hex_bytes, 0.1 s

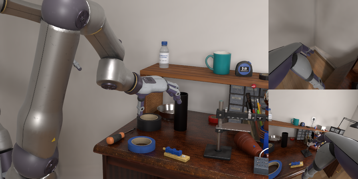R 73 360 1108, 19 85 49, 88 -37 29, 106, tips 16 -12 136, 28 115 137, 5 116 138, -18 116 134. L -278 340 1542, 52 85 11, 62 -28 -74, 106, tips 17 12 136, 28 -115 137, 6 -116 138, -18 -116 134. Camera 617, 0 27 96, 100 0 0

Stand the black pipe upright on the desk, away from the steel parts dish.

7FF8008008007FF80000080080080080080080080080080080080080080180080080080180000080080080080080D80080080080080080D800
